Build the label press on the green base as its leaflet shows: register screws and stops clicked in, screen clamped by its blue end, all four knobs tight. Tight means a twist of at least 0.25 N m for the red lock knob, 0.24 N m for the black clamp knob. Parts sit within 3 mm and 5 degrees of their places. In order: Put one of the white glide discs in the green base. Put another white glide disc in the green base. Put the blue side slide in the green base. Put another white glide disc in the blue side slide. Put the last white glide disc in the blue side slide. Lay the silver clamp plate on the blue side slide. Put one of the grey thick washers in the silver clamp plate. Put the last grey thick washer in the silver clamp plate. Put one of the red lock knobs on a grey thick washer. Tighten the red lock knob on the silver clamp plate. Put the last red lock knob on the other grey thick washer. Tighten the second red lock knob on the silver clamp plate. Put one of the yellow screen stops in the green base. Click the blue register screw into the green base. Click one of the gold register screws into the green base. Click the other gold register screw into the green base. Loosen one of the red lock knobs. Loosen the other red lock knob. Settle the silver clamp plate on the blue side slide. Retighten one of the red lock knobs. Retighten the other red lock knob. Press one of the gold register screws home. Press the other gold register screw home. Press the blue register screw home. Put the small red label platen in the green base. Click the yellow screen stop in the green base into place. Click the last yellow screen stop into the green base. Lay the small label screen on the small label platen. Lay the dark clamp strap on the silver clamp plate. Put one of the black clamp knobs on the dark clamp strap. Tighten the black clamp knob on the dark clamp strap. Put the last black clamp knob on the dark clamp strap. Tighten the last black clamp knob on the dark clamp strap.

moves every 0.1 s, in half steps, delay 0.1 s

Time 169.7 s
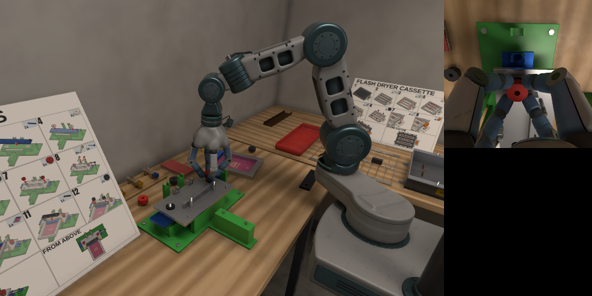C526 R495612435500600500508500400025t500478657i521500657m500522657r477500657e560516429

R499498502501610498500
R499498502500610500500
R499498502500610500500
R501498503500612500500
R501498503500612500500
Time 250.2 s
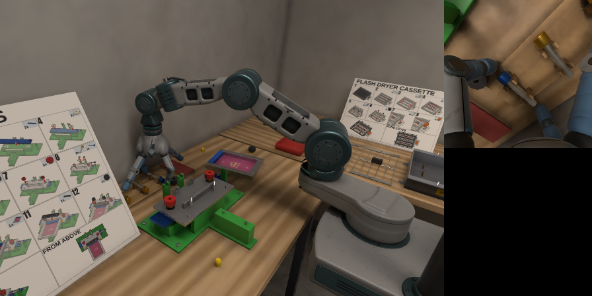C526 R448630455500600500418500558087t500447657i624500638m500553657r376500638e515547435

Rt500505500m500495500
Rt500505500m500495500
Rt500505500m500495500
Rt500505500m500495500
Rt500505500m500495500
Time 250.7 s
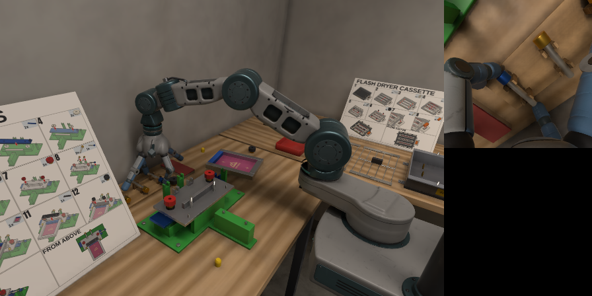C526 R448630455500600500418500558071t500455657i624500638m500545657r376500638e515547435

Rt500504499m500493498
Rt500513496i497500503m500478493r503500502
Rt500522492i493500506m500465486r506500505
Rt500525491i493500506m500462484r507500506
Rt500525491i493500506m500461484r507500505
Ri493500505r507500505
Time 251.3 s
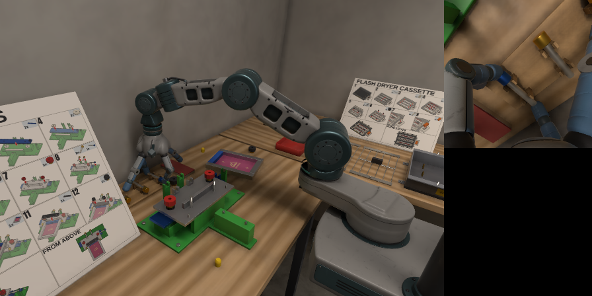C526 R448630455500600500418500558066t500458656i619500643m500544657r381500643e515547435

Ri493500505r507500505
Ri493500505r507500505
R500488500i493500505r507500505
R500468500i493500504r507500504
R501450498500486500500i497500502r507500504
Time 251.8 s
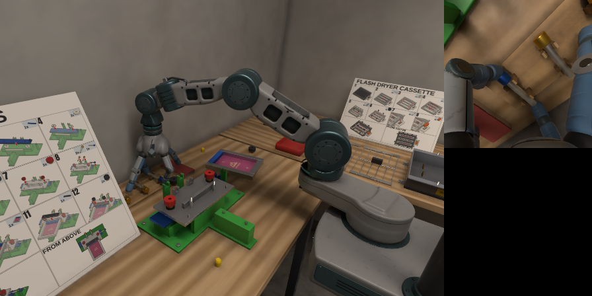C526 R448629455500600500419500558066t500458656i609500650m500544657r392500650e515546435

R502440497500460500500
R505442496500440500500i498500501m500461483r506500503
R508450495498428499500i499500500
R510460492498424499500
R512466489500424500500i498500501r502500501
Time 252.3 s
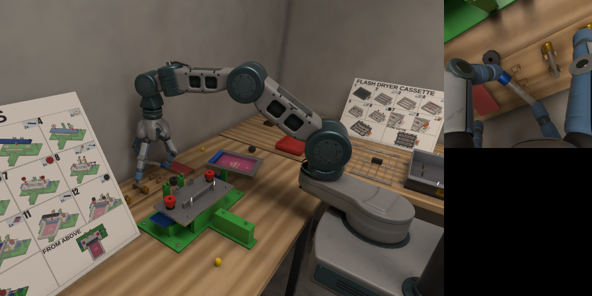C526 R449615454500600500402500522066t500458656i604500653m500543657r400500655e518541434

R513470487500424500500i496500502
R516472486500422500500
R517476485501422498500
R520480484501424498500i497500501
R519482481500424500500e522490500
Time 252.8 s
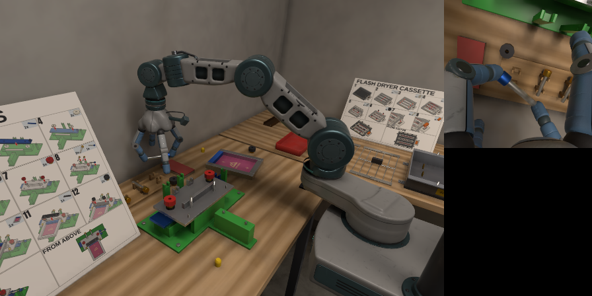C526 R453607451500600500412500452066t500458656i601500654m500543657r402500656e523537433

R521484483498424499500i497500501
R522486481498424499500
R521490478500424500500
R523492479500424500500
R525492480500424500500
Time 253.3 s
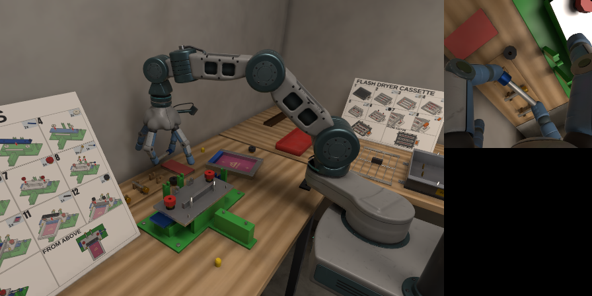C526 R458603446500600500465500406066t500458656i597500656m500543657r402500656e529533432

R525494480500422500500
R526496479501422498500
R528496475499424497500
R529496474498424499500
R533498471500424500500
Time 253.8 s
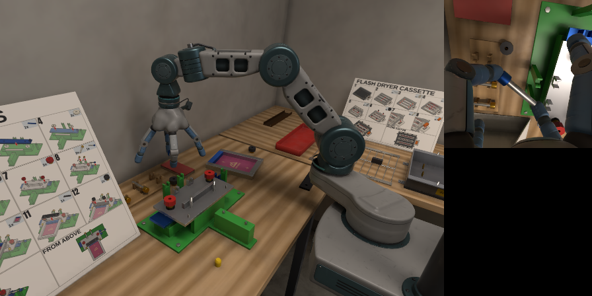C526 R465602440500600500536500407066t500458656i597500656m500543657r402500656e536529430

R537500469500424500500
R535510468500438500500
R528522475498466499500
R518522483498488499500
R509512494
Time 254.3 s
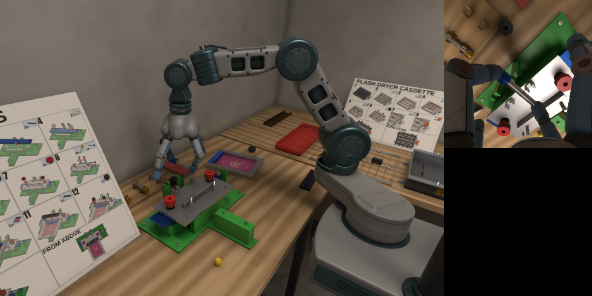C526 R474604433500600500581500441066t500458656i597500656m500543657r402500656e544525428

R501502498
hold
R500500500500500500500
R500506500
R500518500
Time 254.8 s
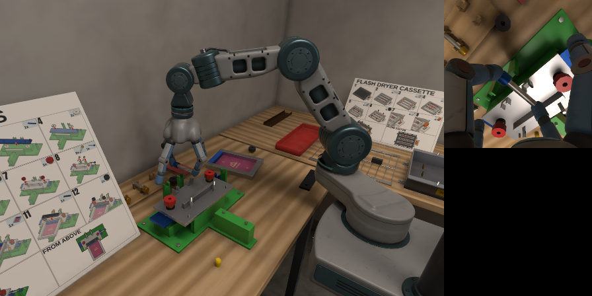C526 R475606432500600500582500442066t500458656i597500656m500543657r402500656e545524428

R502526501e498512503
R500526500
R500520500
R500514500
R500508500
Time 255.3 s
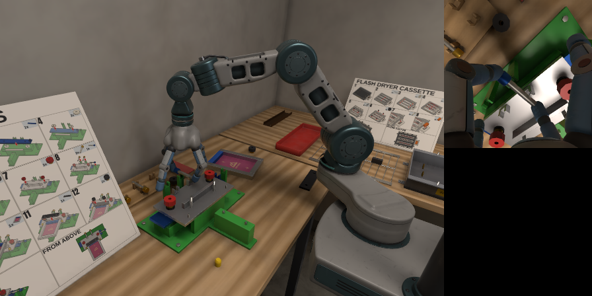C526 R475612432500600500582500442066t500458656i597500656m500543657r402500656e544527429

hold
hold
hold
R500502500
R500506500
R500508500
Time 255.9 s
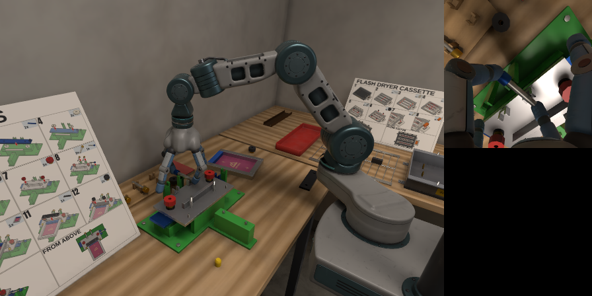C526 R475613432500600500582500442066t500458656i597500656m500543657r402500656e544527429

R500508500
R500508500
R500498500
hold
hold
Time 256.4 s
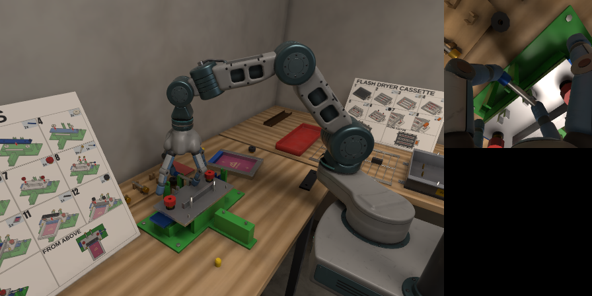C526 R475614432500600500582500443066t500458656i597500656m500543657r402500656e544527429

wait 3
Rt500517495m500471490
Rt500505499m500491498
Rt500499500m500501500
Rt500497500m500503500
Rt500495500i502500499m500505500r498500499
Rt500492500i513500493m500506500r486500492
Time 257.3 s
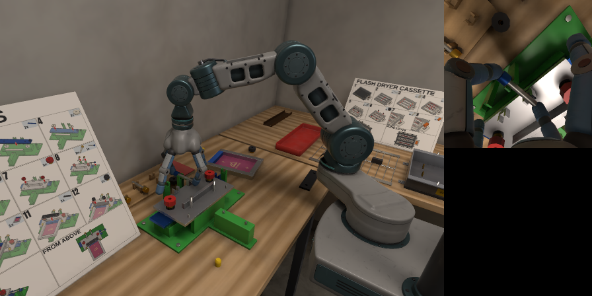C526 R475614432500600500582500442071t500456657i597500656m500546657r402500656e544527429

Ri518500490r483500490
Rt500497501i515500491m500502500r483500489
Ri514500490r487500490
Ri510500492r490500492
R502498501500504500500i508500493
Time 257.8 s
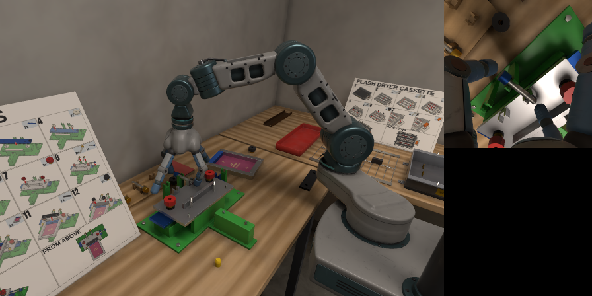C526 R475614432500600500582500442084t500449657i616500645m500551657r383500644e544527429

R502486501499520497500r496500497
R500474500498540496500
R499474502497560493500
R500478500497574491500
R499482502496580488500
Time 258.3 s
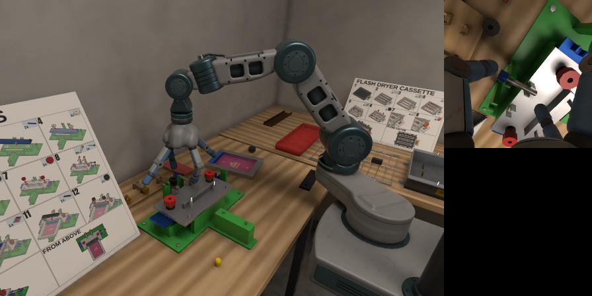C526 R475609432503600498563497422083t500449658i624500639m500551657r376500638e543526429

R500484500499580487500t500507500m500493500
R500486500500580486500t500512500m500488500
R500484500501580484500t500512500m500488500
R499484502503578485500t500513500m500488500
R499486502504576483500t500513500m500488500
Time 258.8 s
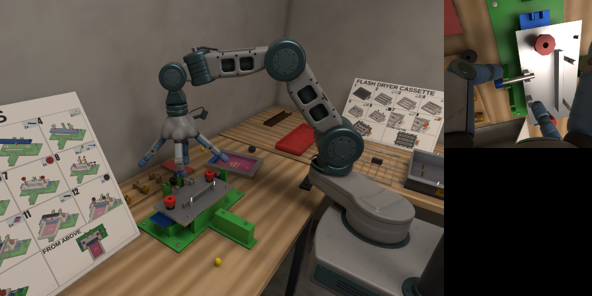C526 R475605432511599492493493400063t500460658i624500639m500542657r376500638e538525430

R500496500503568485500t500513500m500488500
R500508500503554488500m500488500
R502508501503530492500t500506500m500495500
Rt500504500m500495500
Rt500504498m500495498
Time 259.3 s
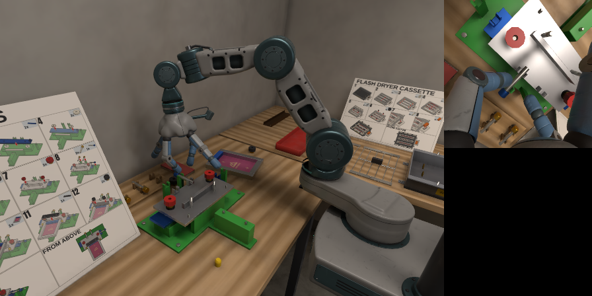C526 R475604432517598488442500418030t500476658i624500638m500525658r376500638e533525429

Rt500509496i498500502m500486494r503500502
R500504500t500503499i500500499m500496499r501500500
R500518500500498500500t500505498i498500502m500493497r503500503
R501532498500496500500t500496502i501500499m500506503r498500498
R500536500t500495502m500505503
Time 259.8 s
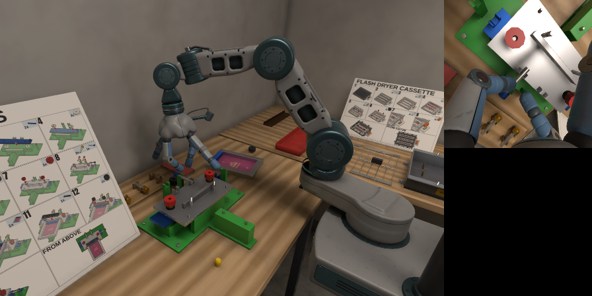C526 R475606432518598488443500418014t500483655i623500639m500517655r378500640e532525429

R500532500
R500524500
R500518500
R500512500
R500508500
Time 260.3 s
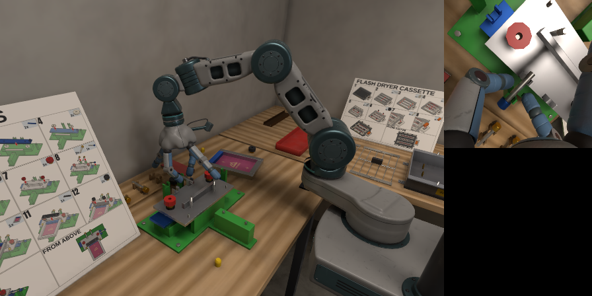C526 R475614432518598488444500417024t500479657i624500639m500521657r376500638e531527430

hold
hold
Rt500501500m500499500
Rt500505500m500495500
hold
Rt500505500m500495500
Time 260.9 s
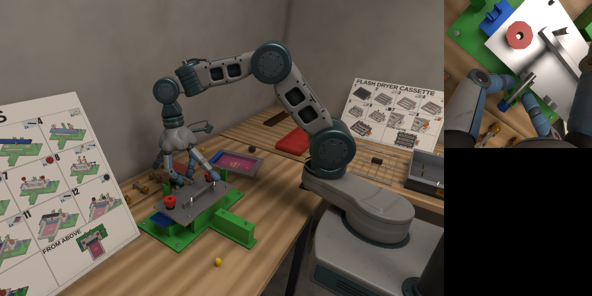C526 R475615432518598488444500417018t500482657i624500639m500519658r376500638e531527430

Rt500505500m500495500
Rt500505500m500495500
Rt500505500m500495500
Rt500501500m500499500
R500500500500498500500t500509494i499500501m500485491r502500502
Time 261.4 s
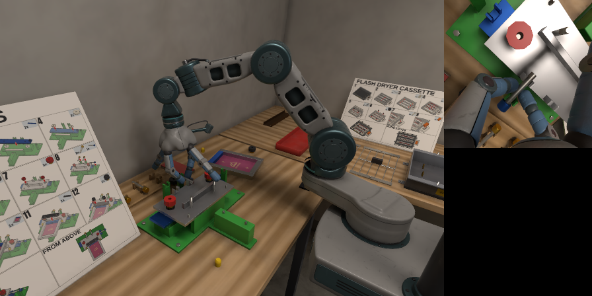C526 R475614432518598488444500417007t500488658i624500639m500514658r376500638e531527430

Rt500517488i496500504m500472481r505500504
Rt500523484i493500506m500465473r507500506
Rt500521486i493500506m500466475r507500506
Ri493500506r507500505
Ri493500505r507500505
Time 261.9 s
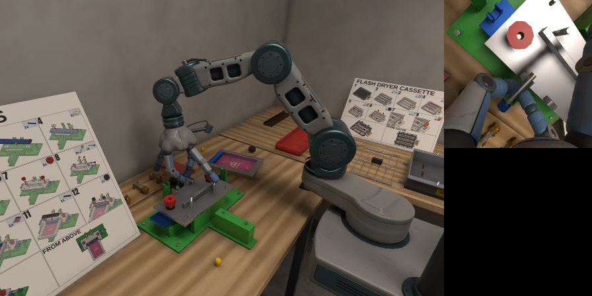C526 R475615432518598488444500417003t500490656i617500644m500512657r383500644e531528430

Ri494500504r507500505
Rt500520487i495500503m500467474r507500505
R502488501i494500504r507500505
R503470502i493500504r506500503
R513456506503518502500i494500504r502500501
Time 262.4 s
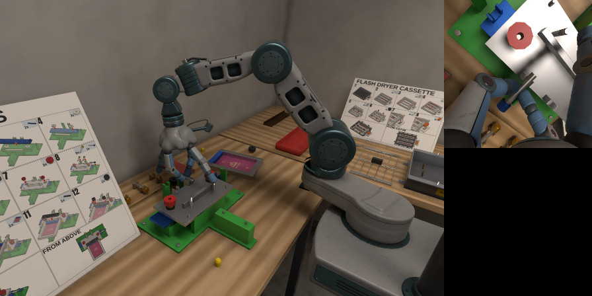C526 R476613432518598488444500417003t500490656i608500651m500511657r394500652e531527430

R529452514506544506500
R541462522507562507500i497500502r504500502
R544476524507568507500i500500499r504500502
R541488522505568508500
R539492521503570507500i500500499r503500501
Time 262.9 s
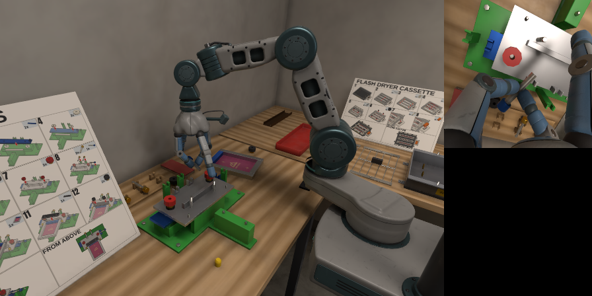C526 R484604436506599488413500451003t500490656i602500654m500511657r398500654e545518430

R541496522500570507500i495500502r503500501
R539498521497570508500
R539498521496568507500r502500501
R541500522494568506500e560488503
R544504524491568506500
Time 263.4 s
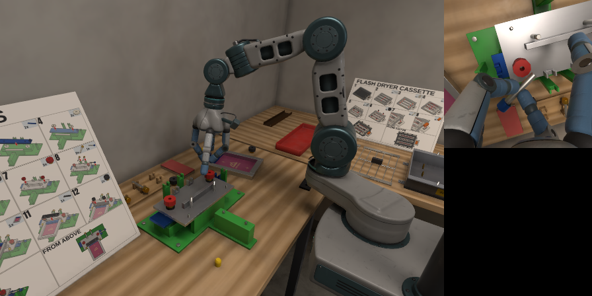C526 R494603442491599488401493514003t500490656i598500655m500511657r402500655e561512429

R551508528490568508500
R544516524491554506500
R532526516493530503500
R518524509497512501500
hold
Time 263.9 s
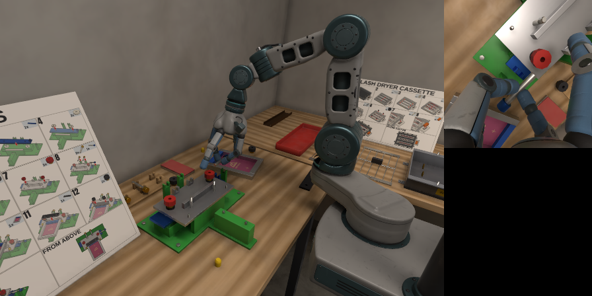C526 R504608448481597487418491557003t500490656i598500655m500511657r402500656e574511430

hold
R500500500
hold
R500508500
R501522498501500498500
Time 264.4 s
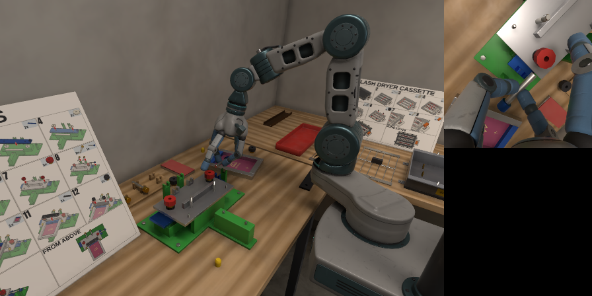C526 R504609448481597487418491557003t500490656i598500655m500511657r402500656e574511430

R498530499
R498528499
R500522500
R503516499
R500508500
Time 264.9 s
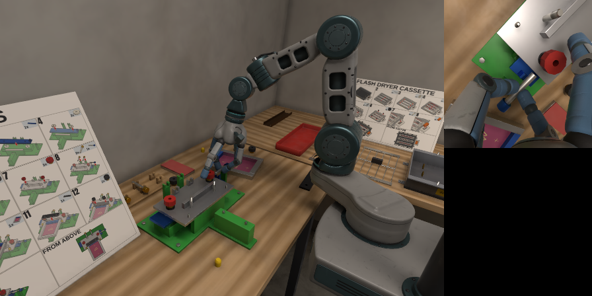C526 R504615448482598488418492557003t500490656i598500655m500511657r402500656e570511431

R500502500
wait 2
R500500500t500519488m500466474
R500504500
R500508500
R500510500
R500510500
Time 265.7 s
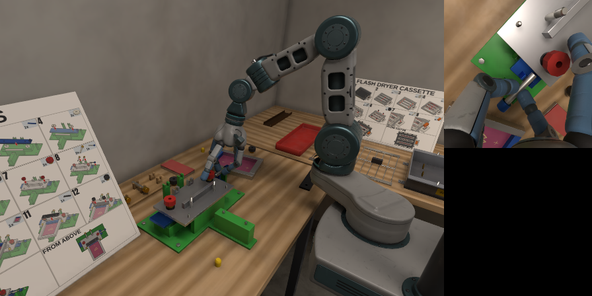C526 R504617448481598488418492557003t500490656i598500655m500511657r402500656e569512432

R500510500
R500510500
R500510500
R502512501
R502514501
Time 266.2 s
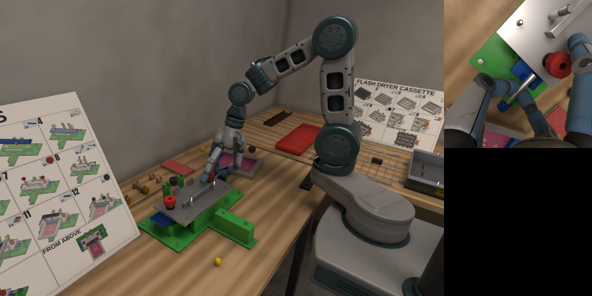C526 R504619448481597488418491557003t500489656i598500655m500511657r402500656e568512433

R500518500
R500522500
R499500502500500500500t500521487i499500501m500467475
R500500500
hold
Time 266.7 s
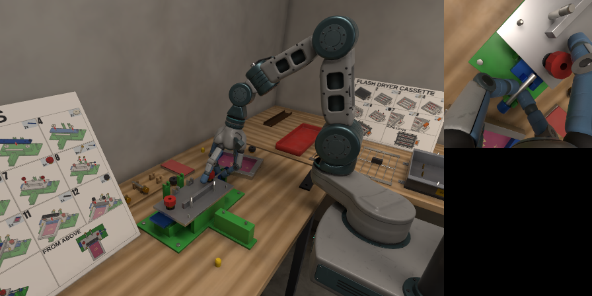C526 R504619448481597488418491557003t500489656i598500655m500511656r402500656e568512433

hold
hold
hold
R500500500
hold
hold
hold
R500500500
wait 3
Rt500519488m500470479
R500502500t500509495m500486492
R501504498t500499500m500501500
Rt500497500m500502500
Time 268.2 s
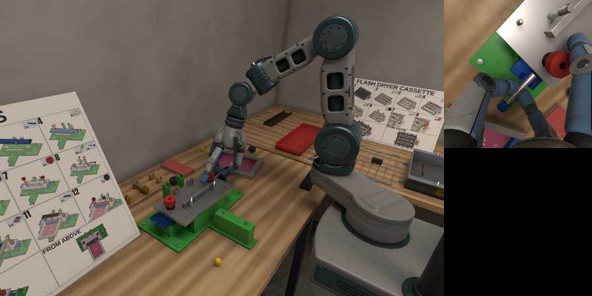C526 R504619448481597488418491557004t500489656i598500656m500512657r402500656e569512432

Rt500496500m500504500
Rt500496500m500503499
R500502500501500498500t500498500
hold
hold
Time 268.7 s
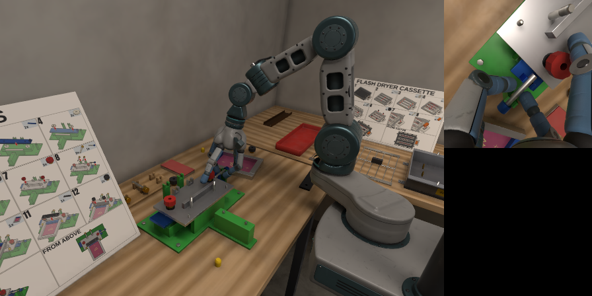C526 R504619448481597488418491557013t500484656i598500656m500516656r402500656e568512432

Ri499500500
R502500501
R500486500
R496468500i499500501
R469454497t500499500i504500498m500501500r495500498
R438452493501500498500t500498501i513500493m500502501r486500492
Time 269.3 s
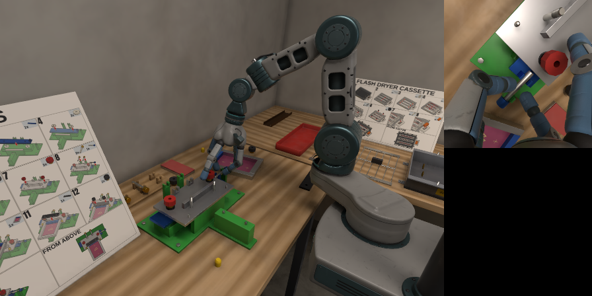C526 R503615448481598488419491557014t500484656i598500656m500517656r402500656e570511431

R410462492503500495500t500497501i515500491r483500490
R392472490504500493500i514500491m500502501r486500491
R383480489507502493500t500498501i513500490r487500490
R382486488510502492500t500497501i510500492m500504501r491500492
R380490487510502492500t500485500i507500494m500515500r493500494
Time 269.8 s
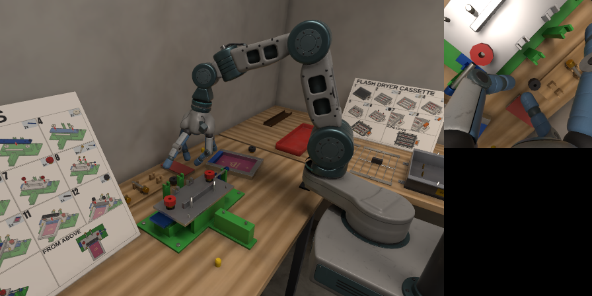C526 R477606445487599492419493558019t500481657i617500643m500519657r381500643e553515430

R380494487510502492500t500474500i504500497m500526500
R382504488510502492500t500471500m500530500
R383516489510502492500t500480500i502500499
R399538490508502495500
R422560492507502497500
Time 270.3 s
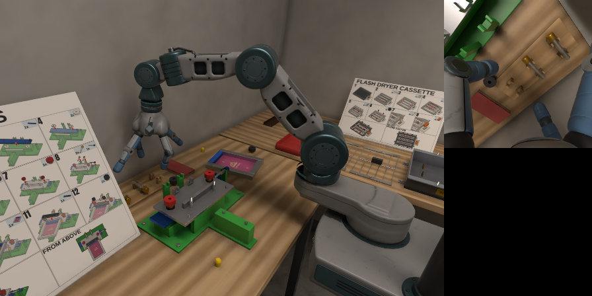C526 R446607442495600500419496559084t500448658i624500638m500551658r376500638e522530425

R454564497
R481556500503500502500
R498534503
R501514503
hold
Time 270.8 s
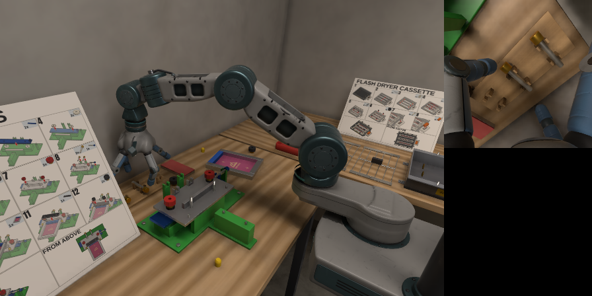C526 R438620441496600502419495559087t500447657i624500638m500553658r376500638e510542422

hold
R502514501
R503530499
R501536498
R501530498
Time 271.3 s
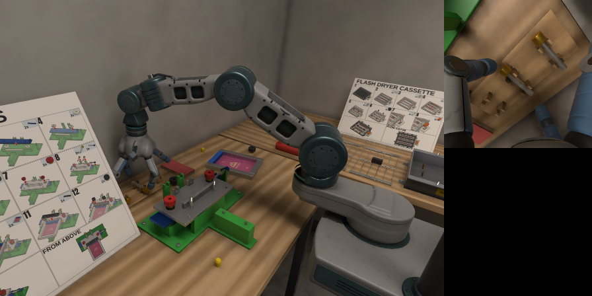C526 R438625441496600503419495559087t500447657i624500638m500553658r376500638e509543422

R500522500500502500500
R500516500
R500510500
R500508500
hold
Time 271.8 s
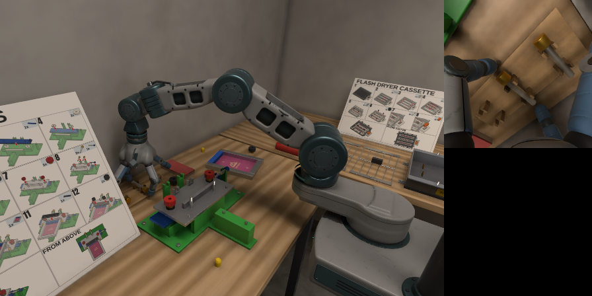C526 R438629441496600503420495560087t500447657i624500638m500553658r376500638e509545422

hold
Rt500505500m500495500
hold
Rt500505500m500495500
Rt500505500m500495500
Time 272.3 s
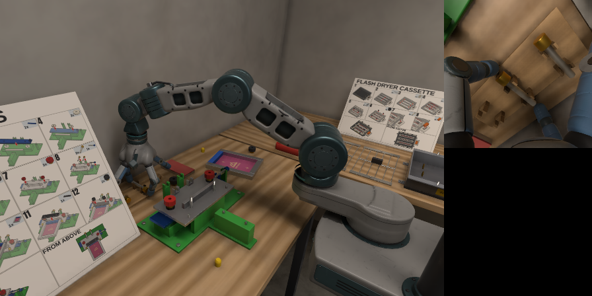C526 R438630441496600503420495560080t500451657i624500638m500549658r376500638e508545422

Rt500505500m500494500
Rt500505500m500494500
Rt500505500m500494500
Rt500505499m500491498
Rt500515495i497500503m500477492r503500503
Rt500524491i494500506m500463484r506500506
